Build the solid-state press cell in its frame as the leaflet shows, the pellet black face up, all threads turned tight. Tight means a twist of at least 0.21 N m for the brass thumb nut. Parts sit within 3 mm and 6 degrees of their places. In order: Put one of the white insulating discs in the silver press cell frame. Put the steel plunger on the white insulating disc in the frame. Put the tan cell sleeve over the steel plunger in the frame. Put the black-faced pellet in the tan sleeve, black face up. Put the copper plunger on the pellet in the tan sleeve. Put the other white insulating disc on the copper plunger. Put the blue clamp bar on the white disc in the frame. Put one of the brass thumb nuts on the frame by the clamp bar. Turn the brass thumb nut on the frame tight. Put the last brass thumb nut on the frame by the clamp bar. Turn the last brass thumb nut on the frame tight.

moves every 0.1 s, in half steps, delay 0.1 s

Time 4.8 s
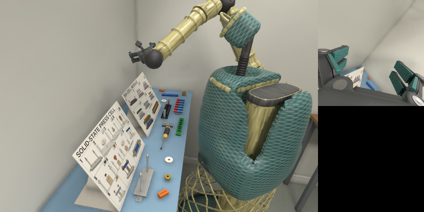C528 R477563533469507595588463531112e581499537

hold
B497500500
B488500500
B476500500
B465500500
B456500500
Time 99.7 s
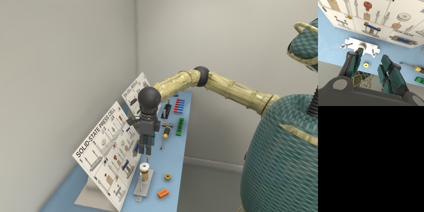C528 R493638424496600501519500598051e561592520

R524486622501498508500e585502582
R524488624503498508500e591502579
R524492624503498508503e592508573
R524494626503498510500e595512568
R522498626504498512500e599514564
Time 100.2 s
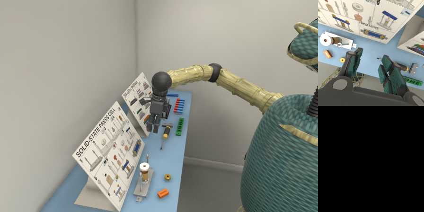C528 R499634458488599502517500599054e585593542

R522500624504498512500e600516558
R522500624501498510500e601516552
R522500624502498512500e605518547
R522500624504498512500e602520541
R522502624504496512500e601522535
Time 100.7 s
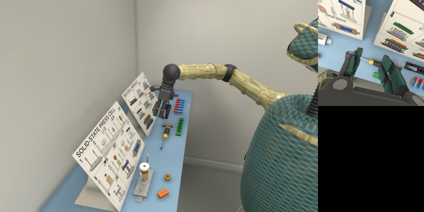C528 R506635493476597503514501599054e614598558

R522504624504496512500e596522528
R522506624502498514500e594524522
R522506622502498514503e591524519
R522510624504498514503e591522515
R520510624504498514500e582522510
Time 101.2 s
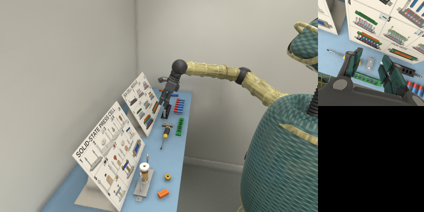C528 R512636528465594504511500599057e640605565

R522512622502498512500
R522510624502498514500
R522512624502498514500
R522514622502498514500
R520516622502498512500e548524498
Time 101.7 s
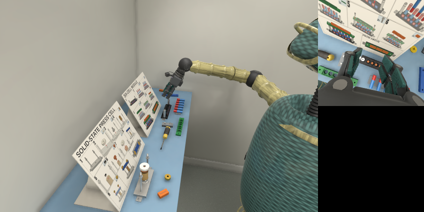C528 R518640562454588503509501600057e661610567

R520516622502498512500e536528497
R520518622504498512500
R519520621504498512500
R521522620502498512500
R519520619502498512500e508522499
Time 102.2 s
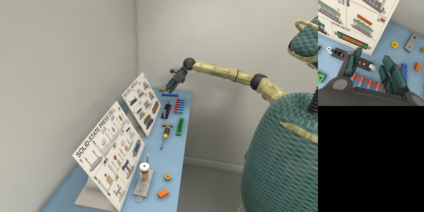C528 R524645596444583503506500600057e671615566

R518522613501500510500e498520500
R518526609501500510503e488520502
R518524611503498510500e484518500
R518534609503498508500e476522499
R515542605501500506500
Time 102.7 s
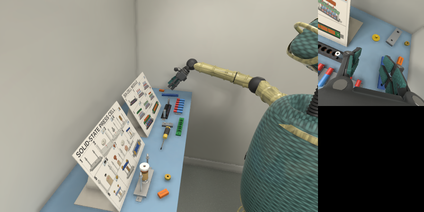C528 R530652628437577502503500600060e670620566

R511542587501500506500
R508538560
R504528532502502502500
R500516514
R499508504
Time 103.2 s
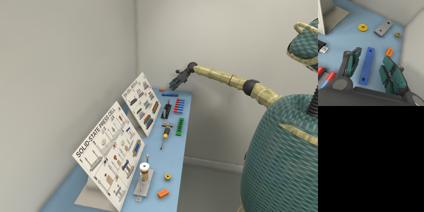C528 R533662646434575502503500600060e662625566

R498502498500500500500
R498500496
hold
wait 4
R498498496
hold
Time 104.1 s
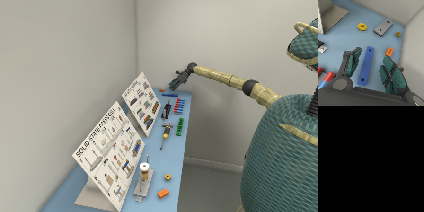C528 R533663647434575502503500600060e661626566

R500498498
hold
R498500498500500500492
R487514496
R479530493500500500483
R477542495
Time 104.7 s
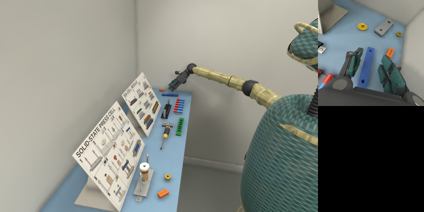C528 R531665646434575502503500600049e660626566

R483546496
R492538497
R498524498
R500512498
R500506498
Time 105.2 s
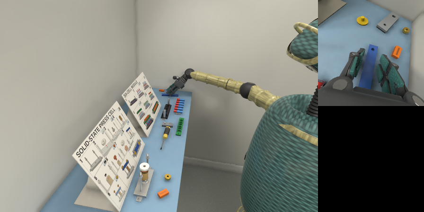C528 R528675646434575502503500600043e657630565

R500500498500498500500
R500498498
hold
hold
R500498498500500500480
hold
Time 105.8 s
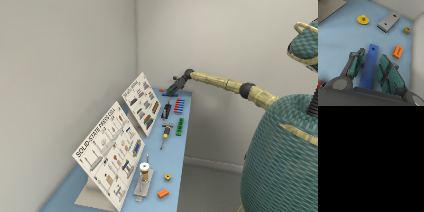C528 R528676645434575501503500600043e657631565

hold
hold
hold
R498498498502500500492
R498486498
R500462498
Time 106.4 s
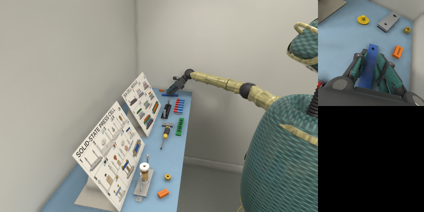C528 R528676645434575502503500600029e657631565

R500436486500498500500
R498420466500494500500
R494418438500490500500e529476502
R492426408500486500500e538486501
R490436388500484500500
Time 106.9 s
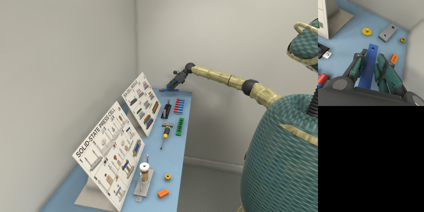C528 R528660638434575500499499600029e661625566

R489446380498482500500
R489454380498480500500
R490462386498480500500
R487466385498480500500
R487468379500478500500
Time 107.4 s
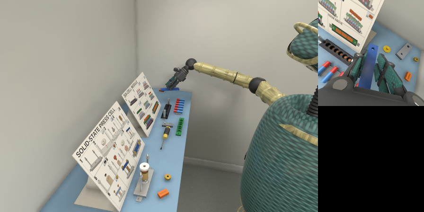C528 R525646608434575489483499599029e671621566

R486470371500476500500e504500499
R485472369498474500500
R483478369498474500500
R482480371498474500500
R481484367500474500500e472504502
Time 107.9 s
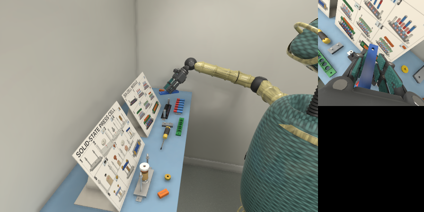C528 R521638574438575476463499593029e672619566

R481488367500474500500
R481492369498472500500
R481494369498472498500
R479498370500472498500
R479500366500472500500e441512499
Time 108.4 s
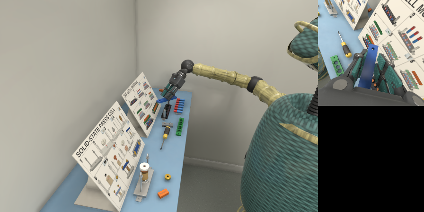C528 R516636539446575461442500581029e664619566

R479500368498474500500
R482502371498474500500
R482500371500474500500
R479502370500474500500e422506492
R479502370500474500500e418512488
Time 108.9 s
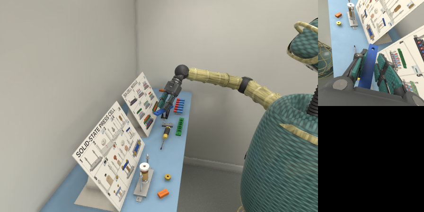C528 R511636503457575449423500564029e647621566

R482502371498476500500e413510483
R484500371498476500500e411504479
R484500371500476500500e410504477
R482500371500478500500e406502472
R482502371500480500500e403502466
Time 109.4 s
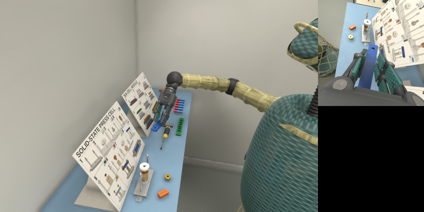C528 R505637468470575441410500545029e623622561

R482504375500482500500
R485504379498482502500
R485504385498484502500
R486506393500486500500
R487508401500488500500e423506451
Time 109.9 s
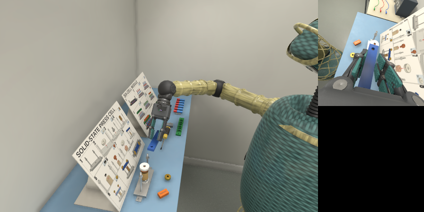C528 R501638434481575436404500528029e597622550

R487510411500490500500
R491512429498494500500
R494510452498496500500
R497506474
R498504488
